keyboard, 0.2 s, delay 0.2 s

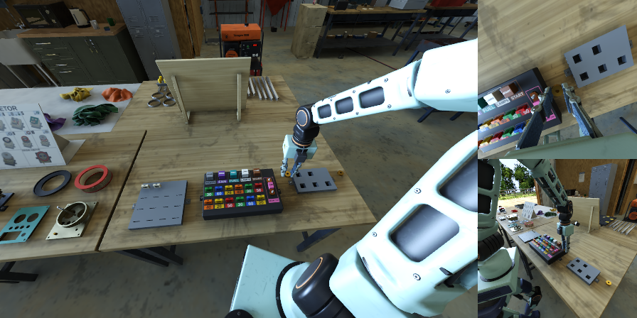R 206 545 383, 0 100 1, 100 0 -7, 25. Base. Camera 657, 0 77 64, 100 0 0

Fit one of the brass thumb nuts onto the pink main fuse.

> a22 f2 s24 q14 x25
